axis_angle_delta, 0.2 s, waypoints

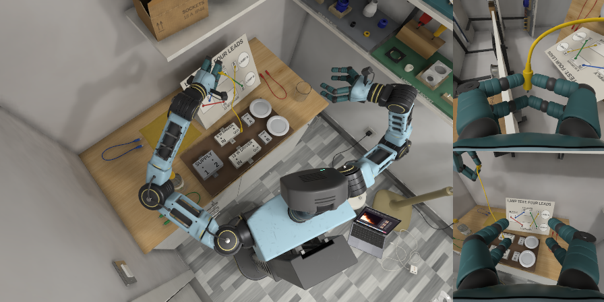R 391 -298 503, 80 47 -37, 50 -87 0, 59, tips 19 -38 131, 19 38 131, -19 38 131, -19 -38 131. L 590 42 523, 64 -71 -31, -14 28 -95, 7, tips 19 10 108, 19 -13 109, -19 -6 107, -19 6 107. Base. Camera 44 251 1260, 32 -15 -94, -41 -91 0

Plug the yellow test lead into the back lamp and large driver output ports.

right position: 0.0 0.1 2.2; rotation: 0.71 -0.71 -0.03 0.1; gripper: 6.0; thumb: 0.0 0.0 0.0; index: 0.0 0.0 0.0; middle: 0.0 0.0 0.0; ring: 0.0 0.0 0.0
left position: 0.0 0.1 2.2; gripper: 0.0; thumb: 0.0 -0.4 -0.3; index: 0.0 0.8 -0.5; middle: 0.0 0.5 -0.3; ring: 0.0 -0.5 -0.3
base: 0.0 0.0 0.0
